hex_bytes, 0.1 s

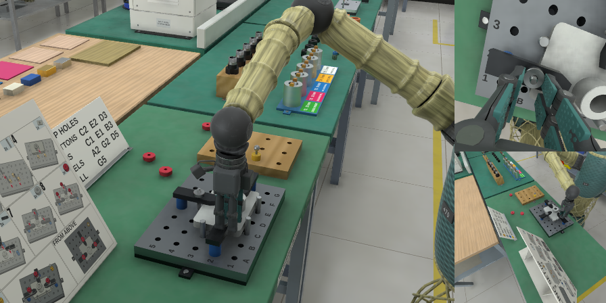R 25 713 982, 1 100 0, 28 -1 96, 26. Base. Camera 815, 1 48 88, 100 -3 0

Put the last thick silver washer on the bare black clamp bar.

8018007F3800800800AD2800800800
